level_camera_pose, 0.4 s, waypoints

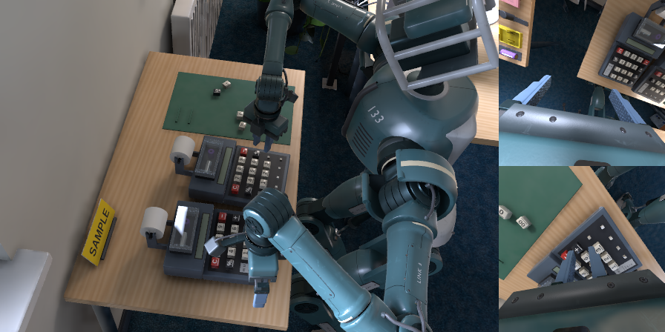R 108 1084 913, 0 100 0, 79 0 -61, 25. L 76 896 442, 0 100 0, -4 0 100, 110. Base. Camera 1963, 5 79 61, 100 -7 0
R527771478500600500579500439025 L519724360500600500496500600110 B500500500

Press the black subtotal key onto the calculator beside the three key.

R521770491500600501519501402025 L519724361
